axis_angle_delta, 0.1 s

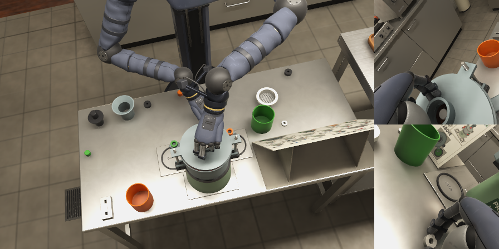R 400 -106 15, 0 0 -100, 93 38 0, 16, tips 14 23 125, 24 54 126, 6 53 125, -10 40 66, -22 39 59. L 608 -181 256, 0 1 -100, -79 62 1, 56, tips 15 -11 125, 24 -82 125, 6 -82 125, -10 -40 66, -22 -39 59. Base. Camera 1023 -286 1178, -47 7 -88, 32 94 -9

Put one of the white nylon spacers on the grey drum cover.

right position: -0.1 0.0 -0.1; rotation: -0.56 0.83 -0.08 0.2; gripper: 0.0; thumb: 0.2 1.5 -0.3; index: -0.1 -0.5 -0.2; middle: -0.1 -0.3 -0.2; ring: 0.0 0.0 -0.3; little: 0.1 0.0 -0.3
left position: 0.0 0.0 0.0; thumb: 0.0 0.0 0.0; index: 0.0 0.0 0.0; middle: 0.0 -0.1 0.0; ring: 0.0 0.0 0.0; little: 0.0 0.0 -0.1
base: 0.0 0.0 0.0
